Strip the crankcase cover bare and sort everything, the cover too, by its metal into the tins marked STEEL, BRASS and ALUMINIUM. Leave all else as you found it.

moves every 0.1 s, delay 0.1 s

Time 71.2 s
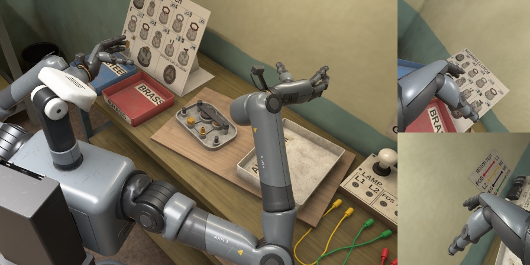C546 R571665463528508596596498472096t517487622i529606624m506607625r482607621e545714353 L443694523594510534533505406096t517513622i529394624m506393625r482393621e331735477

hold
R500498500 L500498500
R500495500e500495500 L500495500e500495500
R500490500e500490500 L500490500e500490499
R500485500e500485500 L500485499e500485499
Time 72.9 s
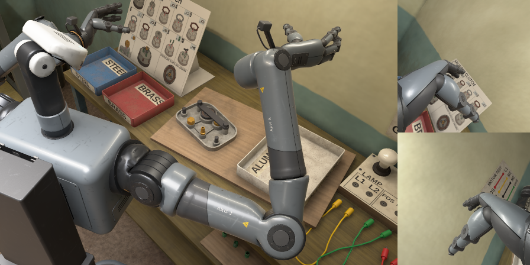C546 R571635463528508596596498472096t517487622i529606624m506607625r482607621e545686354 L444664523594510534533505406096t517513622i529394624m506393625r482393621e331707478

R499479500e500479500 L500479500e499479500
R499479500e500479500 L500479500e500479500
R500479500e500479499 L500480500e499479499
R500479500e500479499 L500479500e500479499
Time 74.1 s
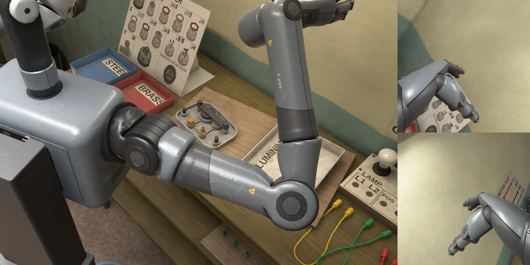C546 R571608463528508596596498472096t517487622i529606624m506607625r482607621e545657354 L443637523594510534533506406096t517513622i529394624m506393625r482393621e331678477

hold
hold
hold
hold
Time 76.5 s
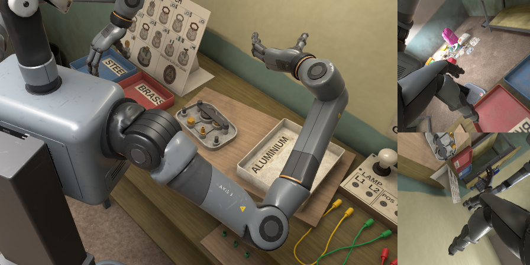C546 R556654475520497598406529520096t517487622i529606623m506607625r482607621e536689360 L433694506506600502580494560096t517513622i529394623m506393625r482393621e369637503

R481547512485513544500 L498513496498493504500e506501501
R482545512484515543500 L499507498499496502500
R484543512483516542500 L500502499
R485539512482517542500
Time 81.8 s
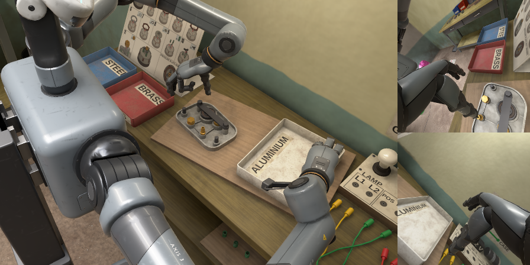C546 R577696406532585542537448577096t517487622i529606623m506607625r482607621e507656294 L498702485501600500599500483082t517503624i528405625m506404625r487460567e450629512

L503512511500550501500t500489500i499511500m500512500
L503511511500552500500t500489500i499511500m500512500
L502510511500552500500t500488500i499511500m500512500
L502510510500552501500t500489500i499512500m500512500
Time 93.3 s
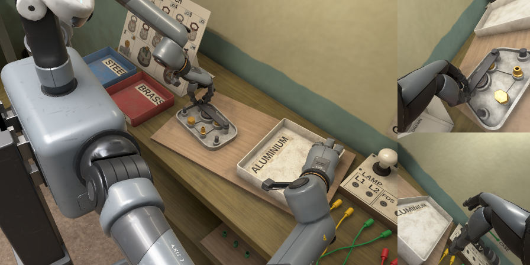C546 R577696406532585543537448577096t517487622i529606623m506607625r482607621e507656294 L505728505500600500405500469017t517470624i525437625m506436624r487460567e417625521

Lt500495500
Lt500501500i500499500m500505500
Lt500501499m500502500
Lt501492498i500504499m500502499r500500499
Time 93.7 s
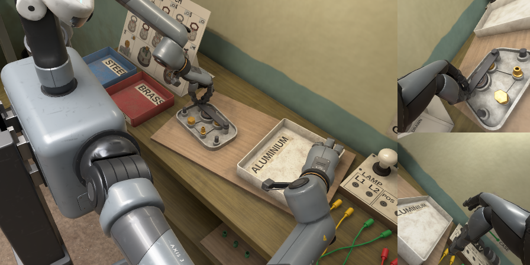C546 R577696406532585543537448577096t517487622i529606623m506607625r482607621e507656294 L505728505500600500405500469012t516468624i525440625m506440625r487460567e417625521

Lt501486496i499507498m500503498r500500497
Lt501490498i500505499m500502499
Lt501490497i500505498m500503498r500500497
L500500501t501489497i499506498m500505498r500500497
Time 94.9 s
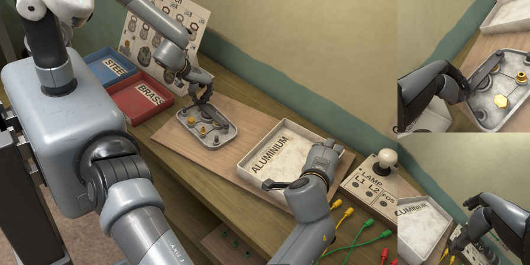C546 R577696405532585543537448577096t517487622i529606623m506607625r482607621e507656294 L505728505500600500411500455009t516466623i525441625m506440624r487459558e418626521

L501500501501466500500t502487496m500505498e525504499
L501500501501463500500t502485495m500506497r500499499
L501499501501459500500t503483494i499508497
L501499501501455500500
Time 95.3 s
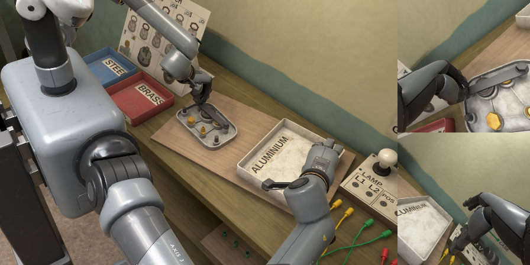C546 R577696405532585543537448577096t517487622i529606623m506607625r482607621e507656294 L505728505500600500443500418008t516466624i525442625m506441624r486458557e428629520

L501500502500451500500e537512491
L501500502500449500500m500507497
L501499502501447500500
L500499501501447500500
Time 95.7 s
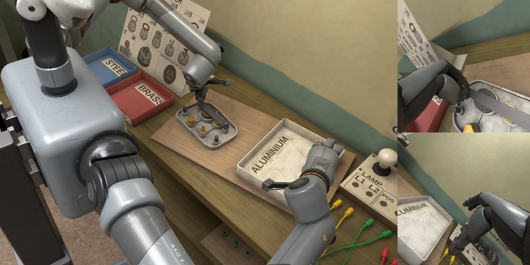C546 R577696405532585543537448577096t517487622i529606623m506607625r482607621e507656294 L506728505500600500522500402008t516465623i524442625m506441624r486457556e446637515

L500500501500447500500
L500500501500447500500
L499499501500447500500
L499499501500447499500
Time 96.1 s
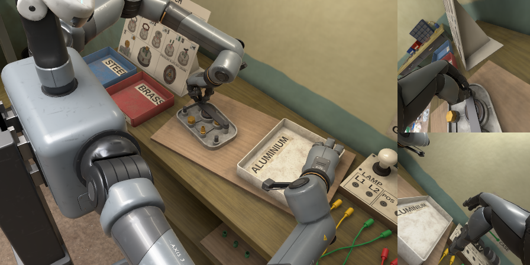C546 R577696406532585542537448577096t517487622i529606623m506607625r482607621e507656294 L506728506500600500581500441007t516465623i525442625m506441624r486457556e452644513

L498500500501447499500
L498500500501452500500t502485495
L498499500500461500500
L499499500500472500500t501492498i500504499m500503499
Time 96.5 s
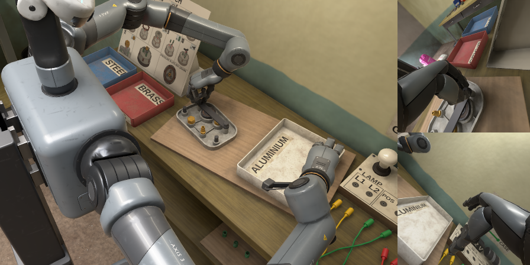C546 R577696406532585542537448577096t517487622i529606623m506607625r482607621e507656294 L505728506500600500597500523007t516465623i525442625m506441624r486457556e451654513

L499500499500485500500t501500500i500499500m500501500
L499500499500495499500t500501500m500499500
Lt500501500i500498500m500498500
L500500500500500500500t500501500i500498500m500497500
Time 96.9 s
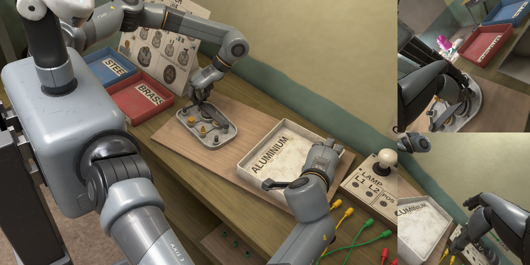C546 R577696406532585543537448577096t517487622i529606623m506607625r482607621e507656294 L505728506500600500591500542011t516468624i525440625m506440624r486457556e449655514

L500500500t500502500i500497500m500497500
Lt500506500i501494500m500495500r500501504
Lr500501505
Lt500503500r500501505
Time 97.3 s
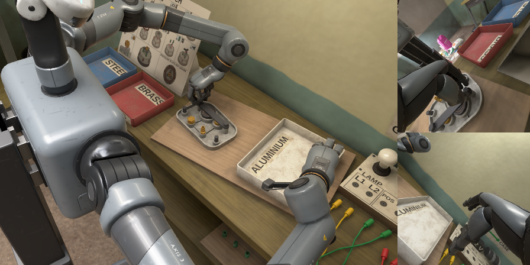C546 R577696406532585543537448577096t517487622i529606623m506607625r482607621e507656294 L505728506500600500591500542020t516471624i525436625m506435624r487458558e449655514

Lr500501506
L500500500500501500500r500501505
L500500500500503500500r500501504
L500499500500510500500
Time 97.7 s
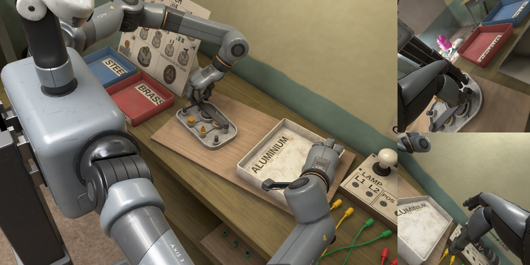C546 R577696406532585543537448577096t517487622i529606623m506607625r482607621e507656294 L505728506500600500591500542023t516473624i525433625m506434624r487459565e449655514

L500497500500520500500
L500496499500531500500
L500497499500541500500
L500499499500547500500e504481499
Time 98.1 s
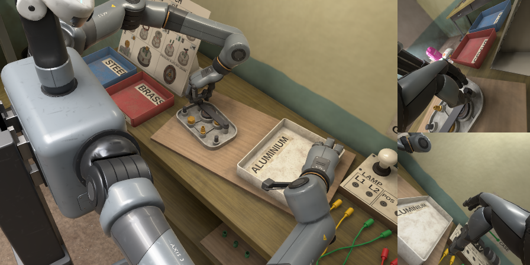C546 R577696406532585543537448577096t517487622i529606623m506607625r482607621e507656294 L505727506500600500600500505023t516473624i525433625m506434625r487460566e452650513

L500500499500549500500
L499499500500548501500
L499499500500548501500
L499500500500548500500
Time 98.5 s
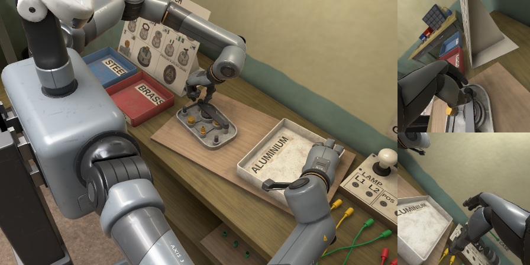C546 R577696405532585543537448577096t517487622i529606623m506607625r482607621e507657294 L505727505500600500582500443023t516473624i525433625m506434625r487460566e451644513

L500500499500548500500
L500500499500548500500
L500500500500548501500
L500500500500547501500
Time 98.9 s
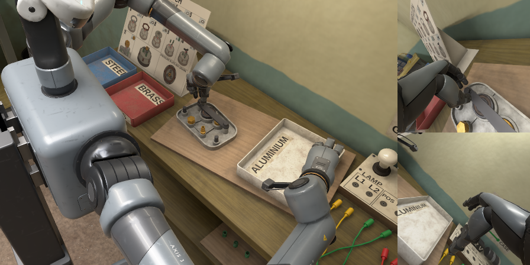C546 R577696406532585543537448577096t517487622i529606623m506607625r482607621e507657294 L505727505500600500522500403023t516473624i525433625m506434625r487460566e444636516

L499500500499544500500
L499500499499541500500e466487507
L499500499499539500500
L499500500500535500500
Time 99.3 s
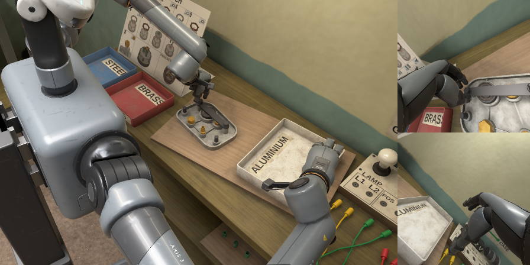C546 R577696406532585543537448577096t517487622i529606623m506607625r482607621e507656294 L505727505500600500449500414023t516473624i525433625m506434625r487460566e427629521

L499500500500532500500
L500500500499530500500
L500501500499527500500e485493499
L500501501499523500500
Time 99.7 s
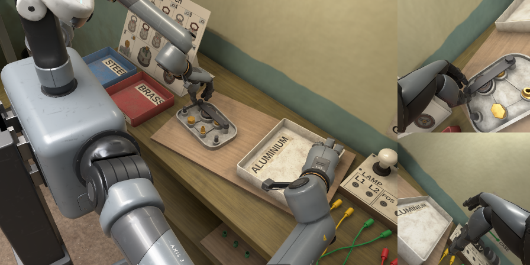C546 R577696406532585543537448577096t517487622i529606623m506607625r482607621e507657294 L505727505500600500414500448023t516473624i525433625m506434625r487460566e417626521

L500503501499517500500
L500503501500511500500t501494500i500505500m500505500
hold
Lt500494500i499506500m500505500
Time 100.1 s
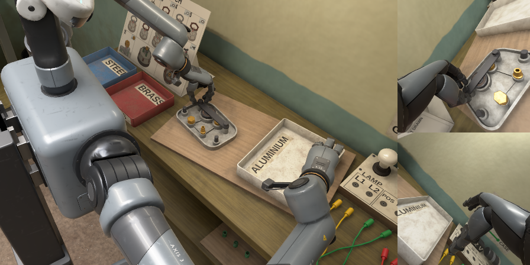C546 R577696406532585543537448577096t517487622i529606623m506607625r482607621e507656294 L505728505500600501405500470018t517470624i525436625m506436625r487460566e416626521

Lt500495500i499506500m500505500
Lt500495500i499506500m500505500
Lt500500499m500500499
Lt501493497i500503498m500503498
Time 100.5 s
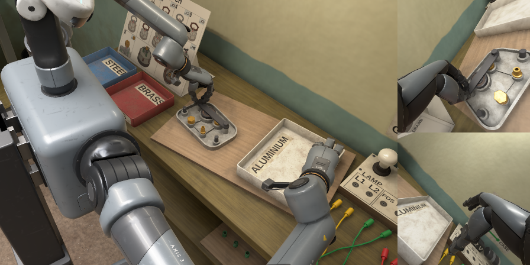C546 R577696406532585543537448577096t517487622i529606623m506607625r482607621e507656294 L505728505500600500405500469010t517467624i525441625m506440625r487460566e416626521

Lt501487495i500505497m500506497r500500497
hold
Lt501489497r500500497
Lr500500497
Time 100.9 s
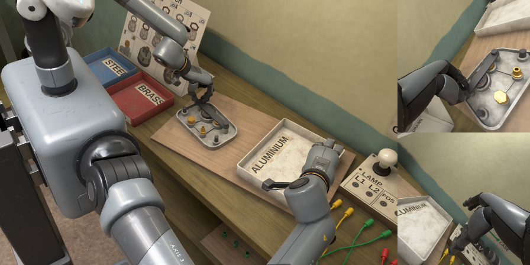C546 R577696406532585543537448577096t517487622i529606623m506607625r482607621e507656294 L505728505500600500405500469008t517465623i525441624m506440624r487460564e416626521

Lr500500497
Lr500500497
hold
Lr500499497
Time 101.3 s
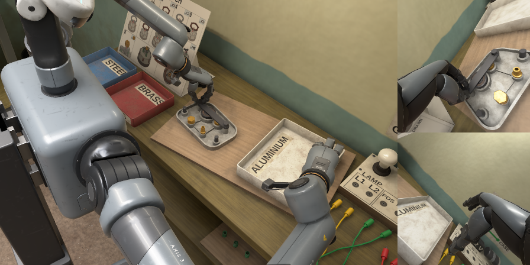C546 R577696406532585543537448577096t517487622i529606623m506607625r482607621e507656294 L505728505500600500405500469008t517465623i525441624m506440624r487460560e416626521

L500500500500497500500
L500500500500490500500
L500500500500482500500r500499499
L501500500500476500500
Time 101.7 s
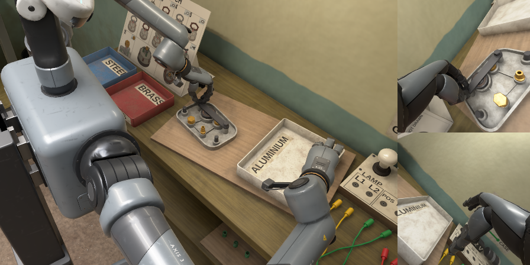C546 R577696406532585543537448577096t517487622i529606623m506607625r482607621e507656294 L505728505500600500409500459008t517465623i525441624m506440624r487459558e416626521

L501500501500470499500
L501499501501466499500t501488496i499506498m500507497r500499499
L502499501501463500500t501486496i499507498e532506497
L502500501500459500500t501485495i499508498m500508497
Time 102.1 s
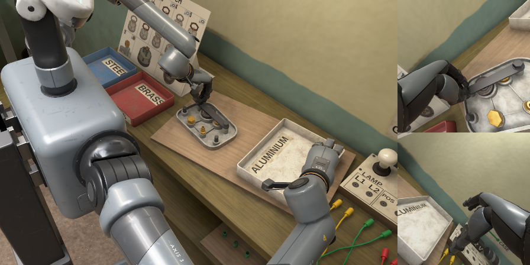C546 R577696405532585543537448577096t517487622i529606623m506607625r482607621e507656294 L505728505500600500437500422008t517465623i525442624m506440624r486458557e423629521

L502499502500455500500
L501499502501451500500i500506498
L501500502501449500500
L501500502501447500500
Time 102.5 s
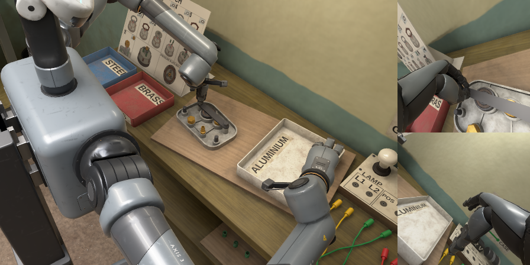C546 R577696406532585543537448577096t517487622i529606623m506607625r482607621e507656294 L506728505500600500502500400007t516465623i524443625m506441625r486457556e438634518

L501499502500446500500e527517489
L500500502500447500500
L500500502500447500500
L499500502500446500500
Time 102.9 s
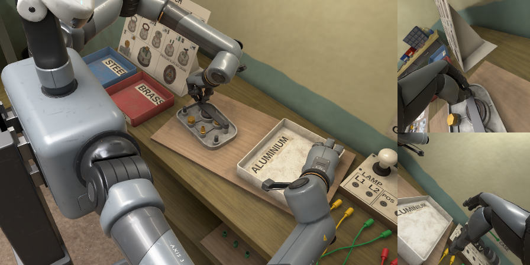C546 R577696406532585543537448577096t517487622i529606623m506607625r482607621e507656294 L506728506500600500581500441007t516465623i524443624m506440625r486457556e451645513

L499500501500446500500e508512495
L499500501500447499500
L499500500501452499500
L498500500500461500500
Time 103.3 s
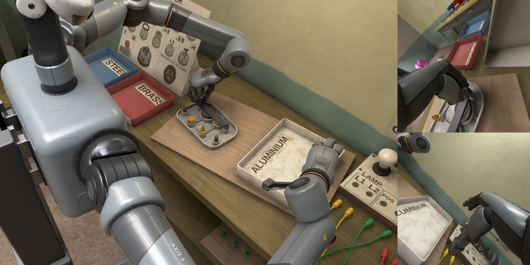C546 R577696406532585542537448577096t517487622i529606623m506607625r482607621e507656294 L505728507500600500600500508007t516465623i524443624m506440625r486457556e453649512

L499500500500473500500t501493498i500503499m500504498
L499500500500485499500t500499500i500499500m500499500
L499500500500494499500t500501500
Lt500501500i500498500m500499500
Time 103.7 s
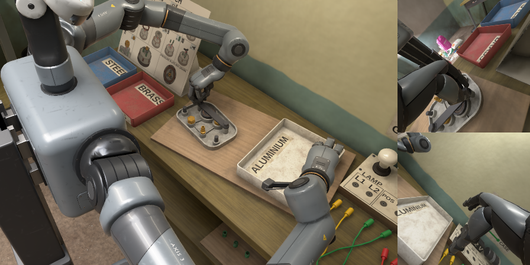C546 R577696406532585543537448577096t517487622i529606623m506607625r482607621e507656294 L505728507500600500591500542009t516466624i525442625m506439625r486457556e450653513

Lt500502500i500498500m500498500
Lt500502500i500497500m500497500
L500500500t500506500i501493500m500494500r500501504
Lm500496500r500501505
Lr500501505
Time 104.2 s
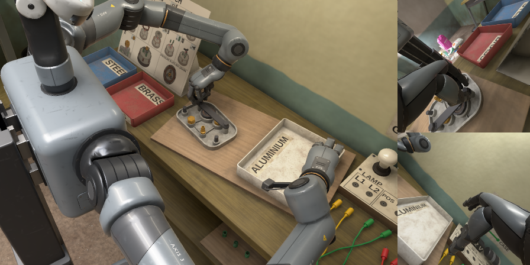C546 R577696406532585543537448577096t517487622i529606623m506607625r482607621e507656294 L505728507500600500591500542019t516471624i525436624m506434625r487458558e450653514

Lr500501505
L500500500500501500500r500501505
L500500500500503500500r500501504
L500499500500510500500
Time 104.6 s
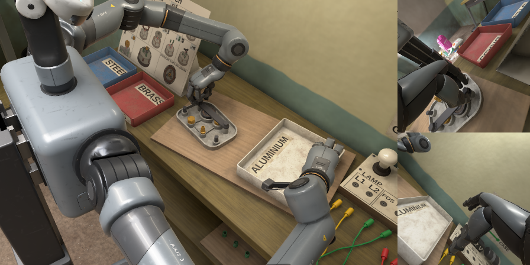C546 R577696406532585543537448577096t517487622i529606623m506607625r482607621e507656294 L505728507500600500591500542023t516473624i525433624m506433625r487459564e450653513

L500497499500520500500
L501496499500531500500
L501498499500541500500
L500499499500547501500
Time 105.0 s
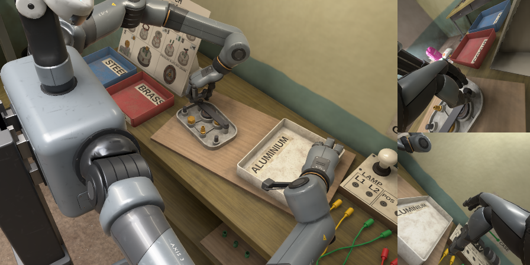C546 R577696406532585542537448577096t517487622i529606623m506607625r482607621e507656294 L505727506500600500599500513024t516473624i525433624m506433625r487460566e452650513

L499500499500549501500
L499500499500548500500
L499499500500548500500e491477504
L499499500500548500500
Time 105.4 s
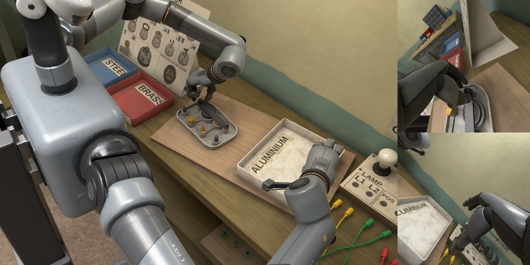C546 R577696405532585543537448577096t517487622i529606623m506607625r482607621e507656294 L505727506500600500583500443024t516473624i525433625m506433625r487460566e451643513

L500500500500548500500
L500500499500548500500
L499500499500548501500
L499500500500547501500
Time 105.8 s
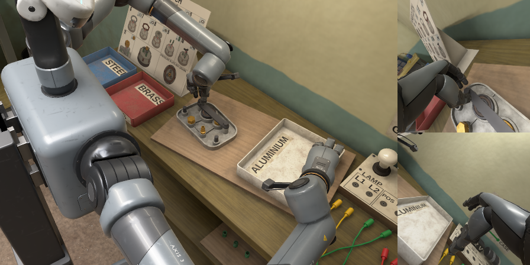C546 R577696406532585543537448577096t517487622i529606623m506607625r482607621e507657294 L505727506500600500513500401024t516473624i525433625m506433625r487460566e441632517

L500500500499545500500
L499500499499541500500
L499500499500538500500
L500500500500535500500
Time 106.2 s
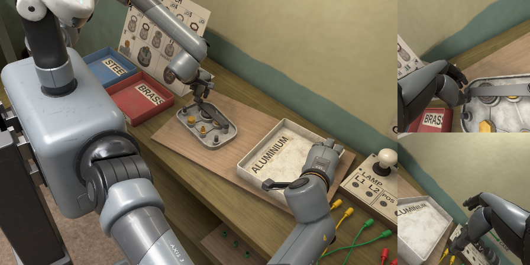C546 R577696406532585543537448577096t517487622i529606623m506607625r482607621e507657294 L505727505500600500449500414024t516473624i525433625m506433625r487460566e427628520

L500500500499532500500e476492501
L500500500499530500500
L500500500499527500500
L500501501499523500500
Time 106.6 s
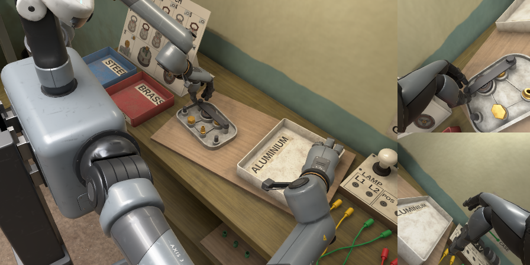C546 R577696406532585543537448577096t517487622i529606623m506607625r482607621e507657294 L505727505500600500417500444024t516473624i525433624m506433625r487460566e420626521

L500503501500518500500
L500503501500511500500t500495500i500504500m500506500
hold
Lt500495500i500505500m500506500
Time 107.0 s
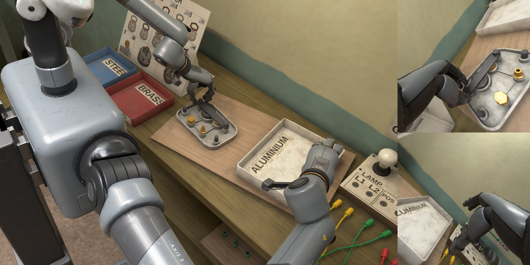C546 R577696406532585543537448577096t517487622i529606623m506607625r482607621e507657294 L505728506500600500405500469022t516472624i525434625m506434625r487460566e417625521

L499500499500500500500t500495500i500505500m500506500
Lt501500500i500505500m500506500
L500500500i500505500m500501499
Lt501495499i500501499m500503498
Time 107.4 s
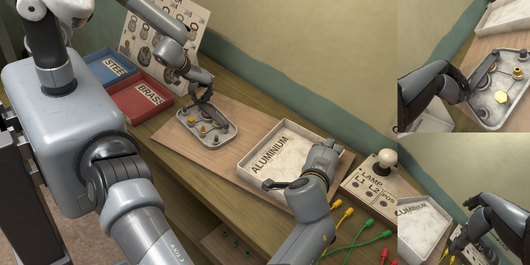C546 R577696406532585543537448577096t517487622i529606623m506607625r482607621e507656294 L505728506500600500405500469012t516468624i525440625m506441626r487460566e416625521

Lt500488497i500503498m500505497r500500498
Lt501486496i500504498m500506497r500500497
hold
Lt501489497r500500497
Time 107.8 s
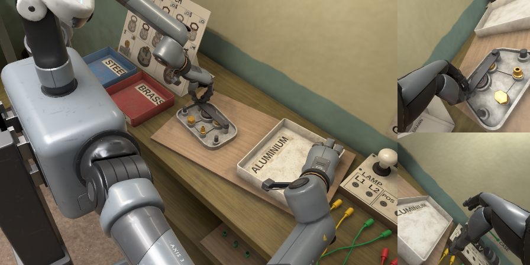C546 R577696406532585543537448577096t517487622i529606623m506607625r482607621e507656294 L505728506500600500405500469009t517466623i525441624m506441625r487460564e416625521

Lr500500497
Lm500507498
Lr500500497
hold
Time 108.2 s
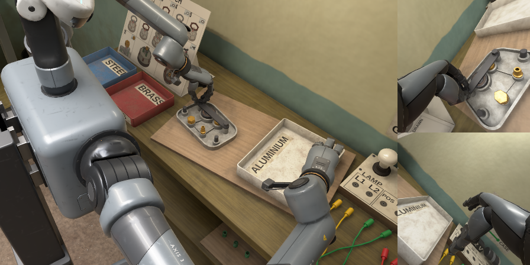C546 R577696406532585543537448577096t517487622i529606623m506607625r482607621e507656294 L505728506500600500405500469009t517467624i525441624m506441625r487460561e416625521

L500500500500497500500
L500501500500490500500t500489497r500499498
L500500500500482500500
L500500500500475500500t500488496m500507497
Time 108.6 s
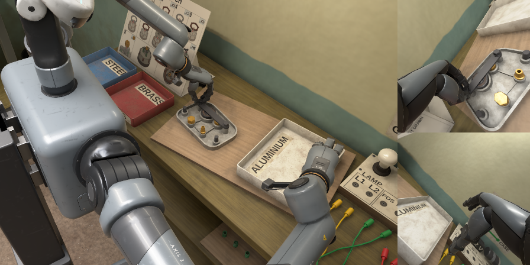C546 R577696406532585543537448577096t517487622i529606623m506607625r482607621e507656294 L505728506500600500409500459009t517467624i525441624m506441625r487459558e418626521

L500500500500470500500t501486495i500505498m500508496r500499499
L500500501501467500500t501488497i500505499m500507497e524504499
L500500501501463500500t501487496i500506498m500508496r500499499
L501500501501459499500t501485495
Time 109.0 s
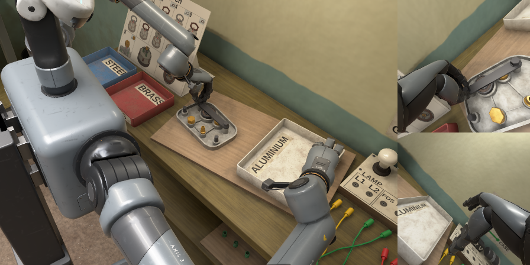C546 R577696405532585542537448577096t517487622i529606623m506607625r482607621e507656294 L505728505500600500437500422009t517466624i525441624m506441625r487458557e427629520

L500500501500455500500m500509496
L500499502500451500500t501484495e537512491
L500500501501449500500
L500499501501448500500
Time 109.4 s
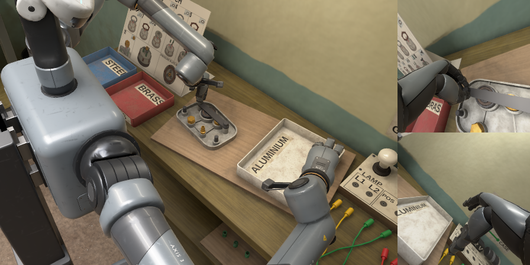C546 R577696406532585542537448577096t517487622i529606623m506607625r482607621e507656294 L505728506500600499503499400008t516466623i525442624m506441625r486458556e443634517

L500499501500447500500
L500500501500447500500
L499500500501447500500
L499500500501447500500
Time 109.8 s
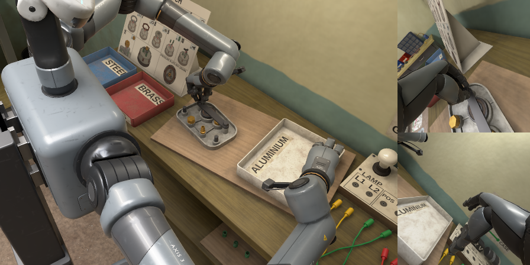C546 R577696406532585542537448577096t517487622i529606623m506607625r482607621e507656294 L505728506500600500574500433008t516466623i525441624m506441625r486458556e451644513

L499500500500447500500
L499500499500447499500
L499500499500452499500
L499500499500461500500
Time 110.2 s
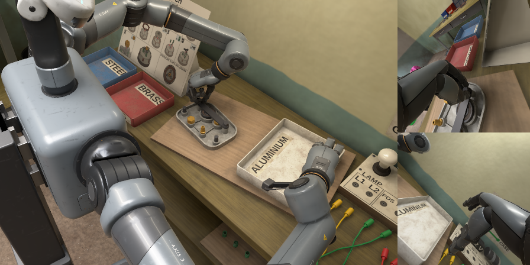C546 R577696406532585542537448577096t517487622i529606623m506607625r482607621e507656294 L505728506500600500600500499008t516466623i525441624m506441625r486458556e452651512

L499500499500473500500t501492498i500503499m500505498
L500500499500486500500t500499500i500499500m500501500
L500500499500495500500t500501500m500499500
Lt500501500i500498500m500498500
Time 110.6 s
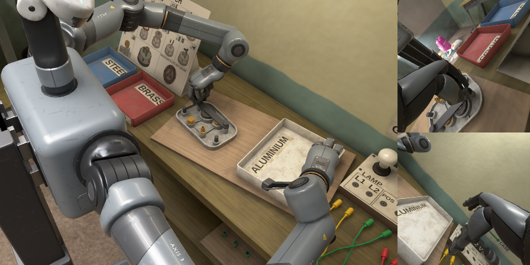C546 R577696406532585543537448577096t517487622i529606623m506607625r482607621e507657294 L505728506500600500591500542010t516467624i525440624m506440626r486458556e449654514

Lt500502500i500498500m500498500
L500500500500500500500t500502500i500497500m500497500
Lt500506499i501493500m500493499r500501504
Lt500505499m500495499r500502506
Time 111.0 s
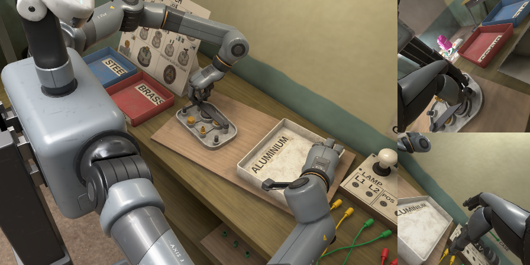C546 R577696406532585543537448577096t517487622i529606623m506607625r482607621e507657294 L505728506500600500591500542018t516471624i525436624m506436625r487458557e449654514

Lt500503500i500497501r500502507
Lr500501506
L500500500500501500500r500500504
L500500500500503500500
